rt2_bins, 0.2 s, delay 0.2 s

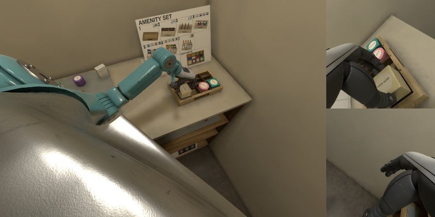R 138 -320 732, 0 0 -100, 88 -48 0, 96, tips 15 -12 123, 21 106 124, 4 106 125. L 495 251 938, 1 1 -100, -89 45 -1, 48, tips 14 -14 124, 23 -77 125, 6 -77 125. Base. Head 40 58. Camera 86 44 1469, 40 34 -85, 65 -76 0

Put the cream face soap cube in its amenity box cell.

0 128 128 128 128 128 128 0 128 128 128 128 128 128 128 128 128 128 128 124 128 128 128 167 128 128 128 128 128 128 128 128 128 128 128 128 128 128
